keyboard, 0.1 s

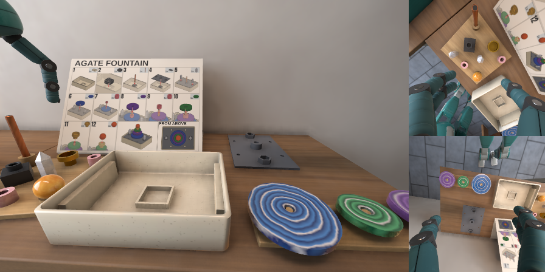R 143 -140 225, 0 100 0, -99 0 -15, 126, tips 0 -75 146, 12 74 147, -12 74 147. L -314 29 255, 0 100 0, 64 0 77, 81, tips 0 53 146, 12 -45 147, -12 -45 147. Base. Head -9 21. Camera 209, 0 35 94, 100 0 0

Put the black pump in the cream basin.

L> a15 f17 w5 q6 x18 thumb 0 -3 0 index 0 4 0 middle 0 4 0
